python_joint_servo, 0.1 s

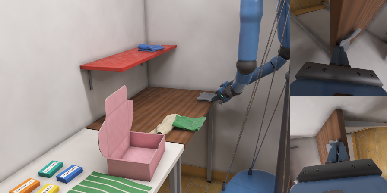R joints -20 -16 74 -78 -26 -10, 434 -186 23, 82 -15 -55, -57 -16 -80, 10. L joints -58 -3 60 -83 -32 34, 402 -73 23, 81 -29 -51, 57 16 81, 4. Torso joints 841. Base. Camera -438 1579 642, 64 -71 -31, -75 -66 -5
right.servo_j([-0.355, -0.286, 1.297, -1.370, -0.452, -0.170])
right.gripper.move(0.010)
left.servo_j([-1.006, -0.050, 1.048, -1.450, -0.562, 0.592])
left.gripper.move(0.004)
torso.move(0.841)
base.move(0.000, 0.000, 0.000)

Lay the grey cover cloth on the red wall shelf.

right.servo_j([-0.360, -0.284, 1.294, -1.373, -0.460, -0.170])
right.gripper.move(0.005)
left.servo_j([-1.007, -0.050, 1.048, -1.450, -0.562, 0.593])
left.gripper.move(0.001)
